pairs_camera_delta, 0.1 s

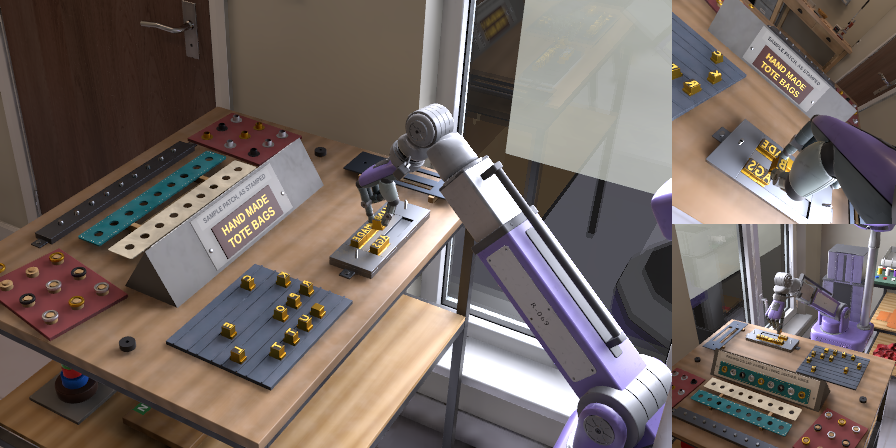R 82 -11 1730, 10 87 49, -85 -18 49, 0, tips 15 36 122, 16 63 122, 7 33 70, -8 29 64, -17 31 56. Base. Camera 1021, 1 -83 -55

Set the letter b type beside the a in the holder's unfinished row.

position x=+18 y=+3 z=+17 rotation rx=+0.2 ry=+0.3 rz=-0.3 thumb thumb_x=+2 thumb_y=+15 thumb_z=-5 index index_x=+1 index_y=-13 index_z=-3 middle middle_x=+0 middle_y=+0 middle_z=+0 ring ring_x=+0 ring_y=+0 ring_z=-1 little little_x=+0 little_y=+0 little_z=+1 | base forward=+0 left=+0 turn_left=+0.0
